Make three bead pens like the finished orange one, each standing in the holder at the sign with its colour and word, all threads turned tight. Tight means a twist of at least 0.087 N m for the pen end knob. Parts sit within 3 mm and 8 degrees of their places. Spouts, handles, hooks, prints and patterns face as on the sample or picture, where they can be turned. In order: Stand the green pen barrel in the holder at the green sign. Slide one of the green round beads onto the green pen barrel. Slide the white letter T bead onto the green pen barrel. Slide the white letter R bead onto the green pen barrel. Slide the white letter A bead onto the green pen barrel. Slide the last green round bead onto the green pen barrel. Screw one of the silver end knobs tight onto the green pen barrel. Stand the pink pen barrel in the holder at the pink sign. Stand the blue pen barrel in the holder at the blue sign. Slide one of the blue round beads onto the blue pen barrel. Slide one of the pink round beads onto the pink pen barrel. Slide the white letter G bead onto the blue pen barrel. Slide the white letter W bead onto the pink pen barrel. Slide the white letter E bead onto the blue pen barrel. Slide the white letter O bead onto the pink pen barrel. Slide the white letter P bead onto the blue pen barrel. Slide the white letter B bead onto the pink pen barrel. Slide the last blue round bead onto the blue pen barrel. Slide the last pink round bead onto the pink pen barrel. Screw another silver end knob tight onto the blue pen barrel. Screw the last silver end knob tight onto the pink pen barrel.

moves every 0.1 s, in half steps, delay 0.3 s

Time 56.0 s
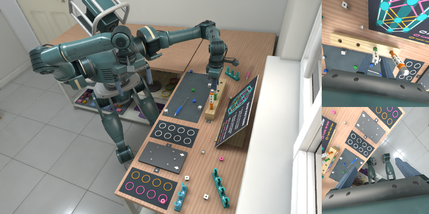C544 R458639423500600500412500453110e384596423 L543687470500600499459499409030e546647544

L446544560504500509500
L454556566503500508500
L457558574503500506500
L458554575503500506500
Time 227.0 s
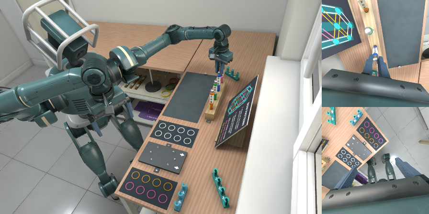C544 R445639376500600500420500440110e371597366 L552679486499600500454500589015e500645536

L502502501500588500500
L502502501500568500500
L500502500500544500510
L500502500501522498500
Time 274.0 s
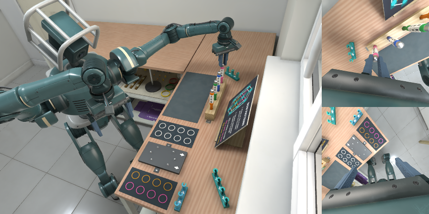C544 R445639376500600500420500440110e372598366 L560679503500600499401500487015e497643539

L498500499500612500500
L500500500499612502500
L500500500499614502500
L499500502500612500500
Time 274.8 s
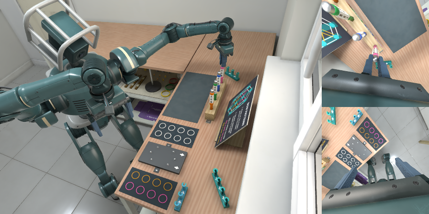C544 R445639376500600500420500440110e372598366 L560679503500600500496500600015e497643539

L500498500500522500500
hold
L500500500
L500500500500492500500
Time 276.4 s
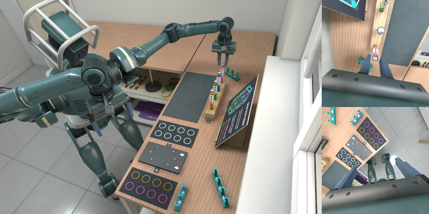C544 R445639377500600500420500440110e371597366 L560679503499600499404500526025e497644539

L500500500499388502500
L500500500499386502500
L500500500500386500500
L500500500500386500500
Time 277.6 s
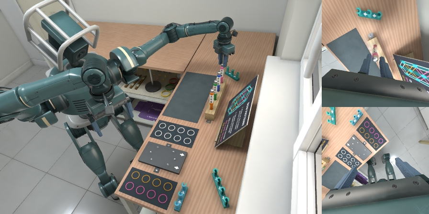C544 R445639376500600500420500440110e371597366 L560679503501600498563498422025e496643540

L499500502500386500500
L500500500500388500500
L500500500502400501500e504508497
L500500500501414503500
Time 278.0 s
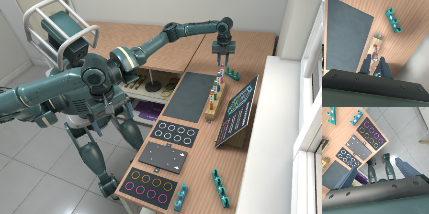C544 R445639376500600500420500440110e371597366 L560679503501600499600498494025e496642540

L500500500500434500500
L500500500500456500475
L500500500500478500500
hold
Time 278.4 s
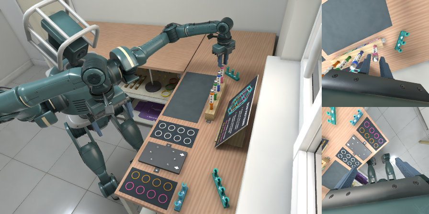C544 R445639377500600500420500440110e371597366 L560679503500600500580500560025e497643539

hold
L500500500
hold
hold
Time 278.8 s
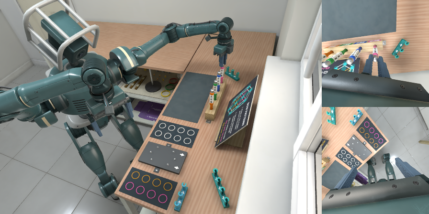C544 R445639376500600500420500440110e371597366 L560679503501600500571500571015e497643539

L500502500500548500500
L500502500497598501500
L501502498497618501500
L501502498500618500500
L499502497500620500500
L498502499499618502500
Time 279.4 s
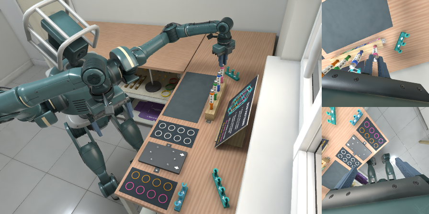C544 R445639376500600500420500440110e371597366 L560679503501600499591500542015e496643540

L500502500499620502500
L500502500499620502500e504506497
L500502500499620502500
L500502500500620500500
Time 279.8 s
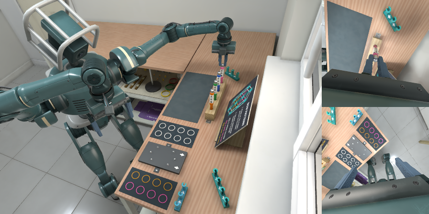C544 R445639376500600500420500440110e371597366 L560679503501600499585499447015e496642540

L500502500500620500500
L500502500500618500500
L500502500500618500500
L500502500500620500500
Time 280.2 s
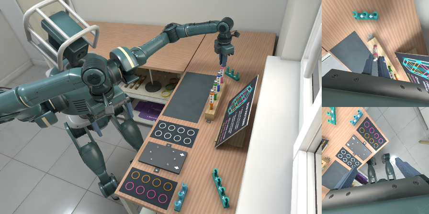C544 R445639376500600500420500440110e371597366 L560679503501600499523499403015e497643539

L500502500500620500500
L500502500500620500500e503508499
L500502500501620498500
L502502501501614498500
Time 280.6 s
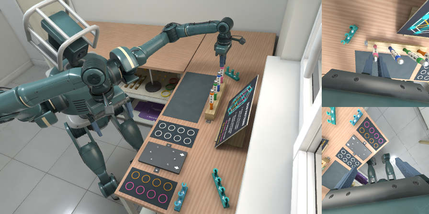C544 R445639376500600500420500440110e371597366 L560679503500600499439499421015e496643539

L502502501500590500500
L502502501500562500500
L501502498501550498500
L501502498501548498500
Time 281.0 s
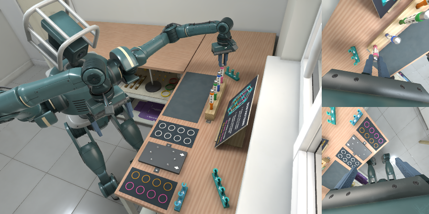C544 R445639376500600500420500440110e371597366 L560679503500600499400500504015e497643539

L502502501500546500500
L502502501500546500500
L500502500499546497500
L500502500499546497500
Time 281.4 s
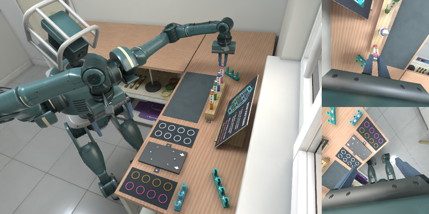C544 R445639376500600500420500440110e371597366 L560679503500600500409500541015e497643539

L503502499500546500500
L503502499500546500500
L501502498498548499500
L500502500498546499500
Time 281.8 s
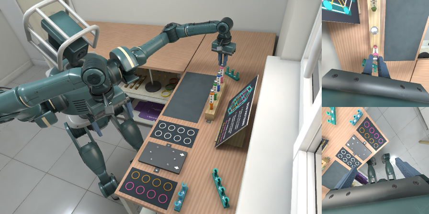C544 R445639377500600500420500440110e371597366 L560679503500600499428501569015e497643539

L501502498498534499500
L501502498498522499500
L501502498498518499500
L501502498498516499500
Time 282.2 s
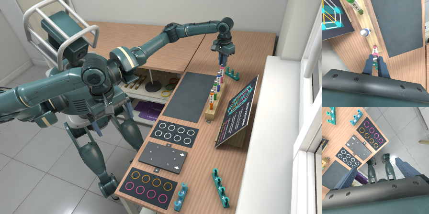C544 R445639376500600500420500440110e371597366 L560679503500600499454501589015e497643539

L500500500500498500500
hold
hold
hold
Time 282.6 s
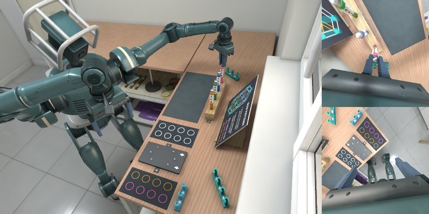C544 R445639376500600500420500440110e371597366 L560679503500600499464501593015e497643539

hold
L500500500500492500500
L502500501498484499500
L502500501498486499500
L501500498500492500515
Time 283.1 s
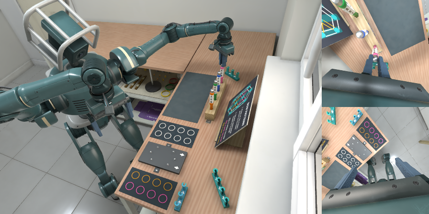C544 R445639376500600500420500440110e371597366 L560679503500600500461501592015e497643539

L501500498
hold
hold
hold
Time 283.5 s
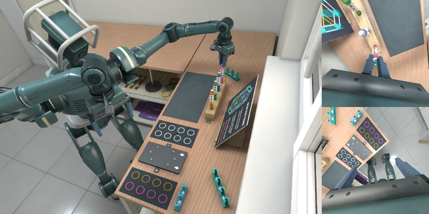C544 R445639377500600500420500440110e371597366 L560679503500600499453501588024e497643539

hold
L500478500
L496454503500500500530
L474436511
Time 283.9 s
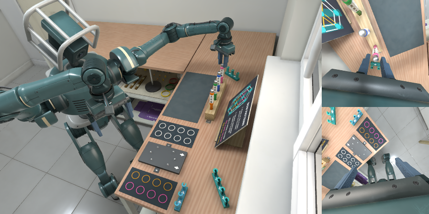C544 R445639376500600500420500440110e371597366 L560679503500600499453501588030e497643539

L450432522e474482525
L429444533e441456548
L417460538500500500500e419438557
L431476532e425446544
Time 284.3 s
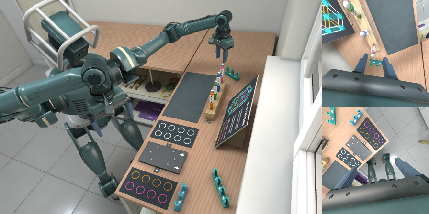C544 R445639376500600500420500440110e372597366 L555667505501600499453501588051e495641541

L453486521e446458526
L477494510
L492498503
hold
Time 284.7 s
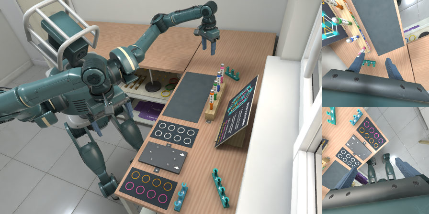C544 R445639377500600500420500440110e372597366 L540661512501600500453501588060e480630550

hold
hold
hold
hold
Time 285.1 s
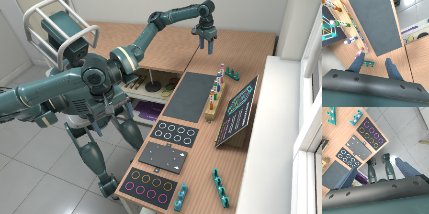C544 R445639376500600500420500440110e372597366 L539660512500600499453501588060e479629551

hold
hold
hold
hold
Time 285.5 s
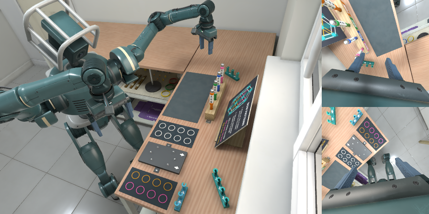C544 R445639376500600500420500440110e371597366 L539660512500600499453501588060e479629551

hold
hold
hold
hold
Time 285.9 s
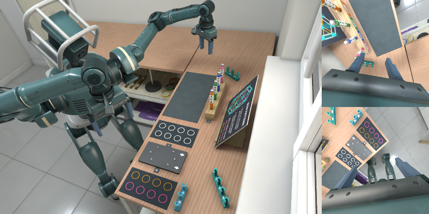C544 R445639376500600500420500440110e371597366 L539660512500600499453501588060e479629551

done
